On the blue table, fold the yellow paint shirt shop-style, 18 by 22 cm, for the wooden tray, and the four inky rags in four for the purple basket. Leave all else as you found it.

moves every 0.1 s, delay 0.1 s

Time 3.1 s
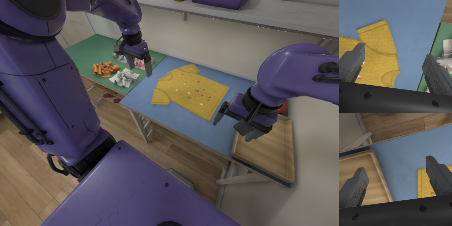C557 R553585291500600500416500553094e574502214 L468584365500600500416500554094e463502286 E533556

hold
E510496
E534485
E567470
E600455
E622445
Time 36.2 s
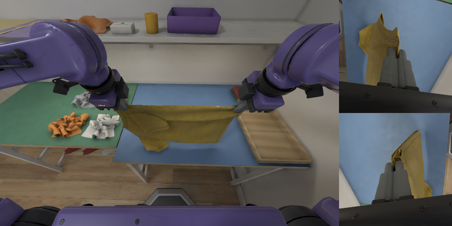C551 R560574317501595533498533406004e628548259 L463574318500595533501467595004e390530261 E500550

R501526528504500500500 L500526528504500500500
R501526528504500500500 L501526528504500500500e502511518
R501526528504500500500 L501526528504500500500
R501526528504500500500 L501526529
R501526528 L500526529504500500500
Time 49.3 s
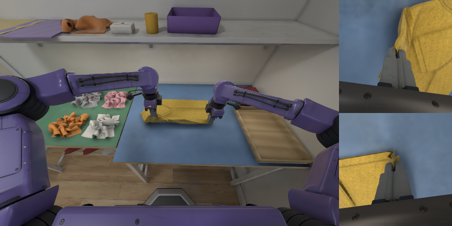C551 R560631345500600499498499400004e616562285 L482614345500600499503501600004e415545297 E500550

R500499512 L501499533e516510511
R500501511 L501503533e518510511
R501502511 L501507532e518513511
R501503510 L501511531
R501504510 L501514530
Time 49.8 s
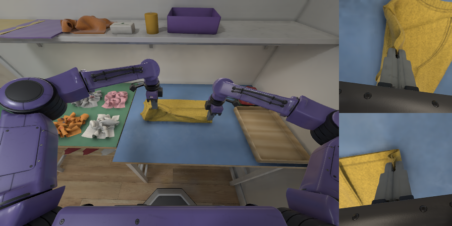C551 R560631350500600499497499400004e614563288 L482615358500600499503501600004e422550301 E500550

R500505509 L501517529
R500506508 L501519528
R500507507 L501522526
R501507507 L501524524
R501507506 L501527521
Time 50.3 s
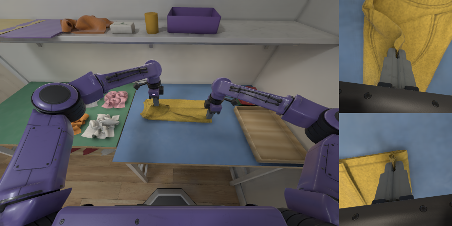C551 R560633353500600499497499400004e612564289 L483623369500600499503501600004e430557305 E500550

R500507505 L501529518
R500507504 L500529515
R500506503 L500525512
R500505502 L500520508
L500513505
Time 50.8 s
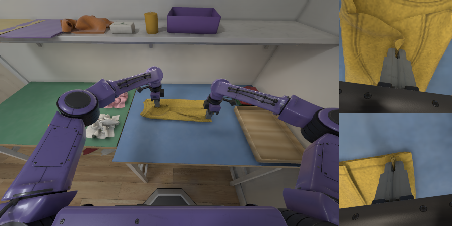C551 R560636355500600499498499400004e611565291 L483633375500600499503501600004e436564307 E500550

R500502500 L500506502
hold
hold
R501499503500500501526 L500499503500500500526
R501498506 L500498506
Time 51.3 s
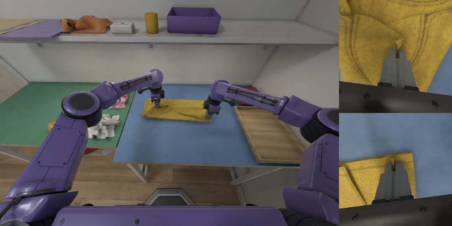C551 R560636355500600499497499400030e611565291 L483635376500600500503500600024e437565307 E500550

R501496509 L501496509
R501495511 L502496511
R500495512e494502505 L502495512
R500496512e494502505 L501496512
Re496504504
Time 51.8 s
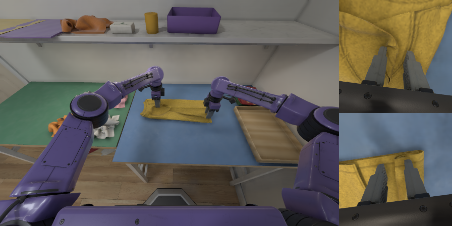C551 R560634359499600499497499400030e609565292 L483633380500600499503501600030e443567307 E500550

hold
hold
hold
hold
L500500501
hold
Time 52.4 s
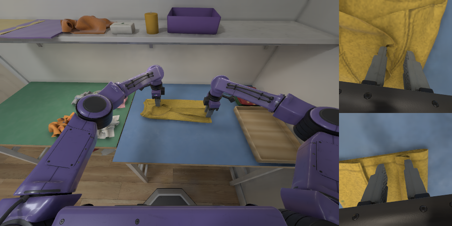C551 R560634360499600499498499400030e609566293 L483633381500600500503500600030e444568307 E500550

R501500502 L500500503
R501500506 L501500506
R501501510 L501501510501500500500
R501502513 L501502513502500500500
R501501515 L501502515504500500500
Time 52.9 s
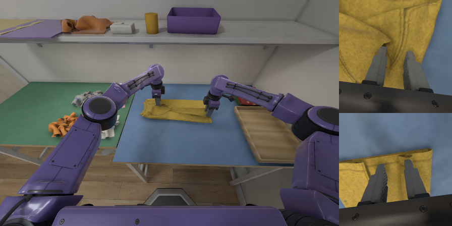C551 R561635363499600499498499400030e607566294 L484633384500600500503500600030e449571307 E500550

R501500515 L501500516505500500500
R501498515 L501499514505500500500
R501496514 L501498511e526511495
R501495512 L501497507e521508496
L501498503501500500500
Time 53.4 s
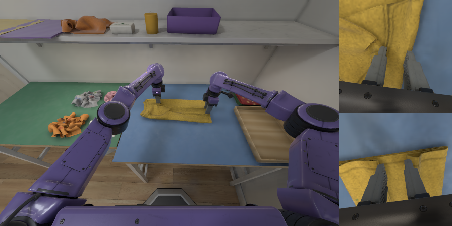C551 R561634369499600499497499400030e603566297 L484633389501600505502495600030e459575305 E500550

hold
hold
hold
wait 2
R500499500500500499482 L497498498499501500483e482492505
R500499500500501499500 L493495493e464485508
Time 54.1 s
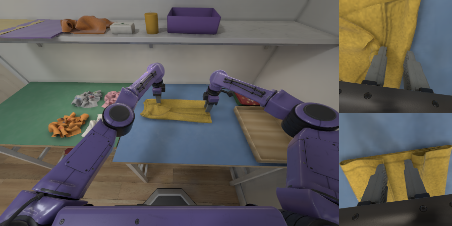C551 R561633369499600499498499400030e602566297 L484633389500600506503494600018e459575305 E500550

R499499499501503499500e500499500 L487492488497503500500e451479508
R498499499501504499500 L483492483496504500500e450479505
R498499498501505500500 L481492480496506500500e452481503
R498501498501505500500 L479495480496507500500
R498502498500506500500 L478499481497508500500
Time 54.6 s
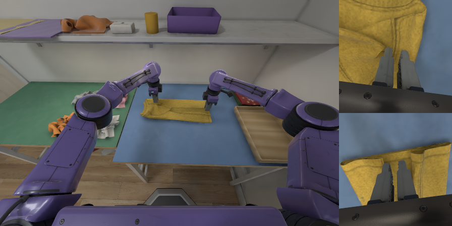C551 R561633369500600500492500400012e602566297 L477630382500600501510499600013e440567307 E500550

R498502499500505500500 L477502482498509500500
R497503499500505500500 L477505482499510500500
R497504499500505500500 L477507483500511500500
R497507499500506500500 L481513486500511500500
R498510500500506500500 L485518490500511500500
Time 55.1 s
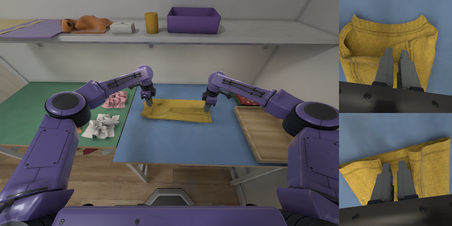C551 R560635369500600500484500401012e602566298 L468633376500600501524499597013e425564305 E500550

R499511500500505500500 L491519494499508500500
R500510500500504500500 L495517497499506500500
hold
hold
L500502500500500500497
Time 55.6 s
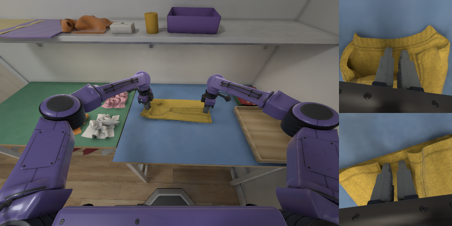C551 R559638369500600500480500402012e601566298 L467638375500600500530500595013e423566305 E500550

L500502500500500500509
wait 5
R500502500
R499502500500499500500 L499501498500499500500
R499503500500498500500 L498501493500498500500
R498503499500496500500 L497502487500496500500
R497503499500494500500 L496502480500494501500
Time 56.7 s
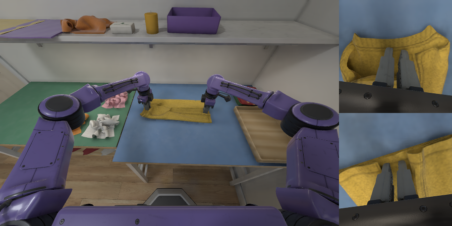C551 R559638369500600500481500402012e601567298 L466638374501600501529499596012e421565304 E500550

R496503498500493500500 L496502475499493501500
R495503498500492500500 L496502472499492500500
R495502498499492500500 L497502471499492500500
R495502498499492500500 L496502471499492500500
R495502497499492500500 L497502471499492500500
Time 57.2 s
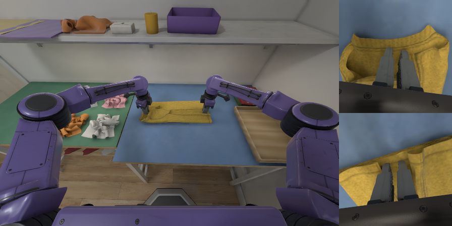C550 R558638368500600500491500400012e601567298 L465638364500600501520499598012e412561301 E500550

R495503497500492500500 L498502471499492500500
R495502497500491500500 L499502471499492500500
R496502498500491500500 L499502471499492500500
R496503498500491500500 L499502471499491501500
R495502498500492500500 L500502470499491500500
